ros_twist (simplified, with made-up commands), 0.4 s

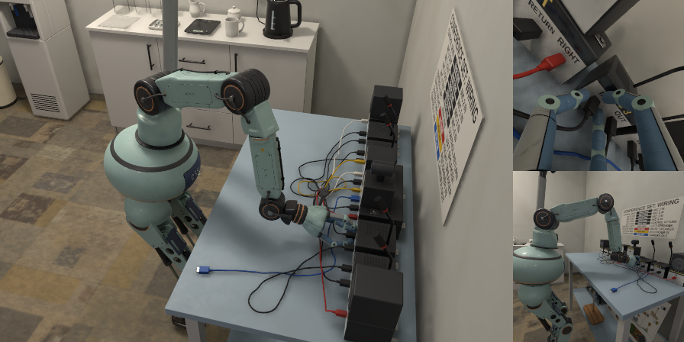R 637 -187 51, 96 5 -29, 16 -91 38, 25, tips 0 -24 147, 14 7 143, -20 11 146. Base. Camera 597 -1158 1027, -20 76 -62, 97 25 0

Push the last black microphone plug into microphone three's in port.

twist: {linear: {x: -0.061, y: 0.004, z: 0.003}, angular: {x: -0.23, y: 0.60, z: 0.00}}
gripper: {position: 0.035}
thumb: {thumb_x: 0.000, thumb_y: 0.013, thumb_z: -0.001}
index: {index_x: 0.011, index_y: 0.007, index_z: 0.005}
middle: {middle_x: 0.005, middle_y: -0.001, middle_z: 0.001}
cmd_vel: {linear: {x: 0.000, y: 0.000}, angular: {z: 0.000}}
